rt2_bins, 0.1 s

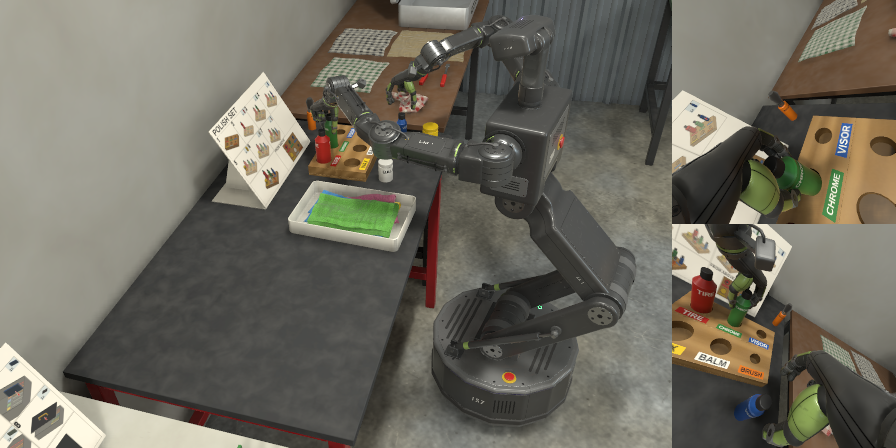R 490 -166 163, 1 0 -100, 100 -9 1, 70, tips 15 4 125, 24 90 126, 7 89 126, -10 40 66, -22 39 59. L 689 -4 110, 0 0 -100, -88 48 0, 34, tips 15 -18 124, 24 -68 125, 7 -65 125, -10 -43 56, -22 -42 51. Base. Camera -356 1647 1206, 42 -67 -61, -87 -49 -6

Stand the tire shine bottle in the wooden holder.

0 128 128 128 128 128 128 68 128 128 128 128 128 128 128 128 128 128 128 128 128 128 128 128 128 126 128 128 128 205 128 128 128 128 128 128 128 128 128 128 128 128 128 128 128 128 128 128
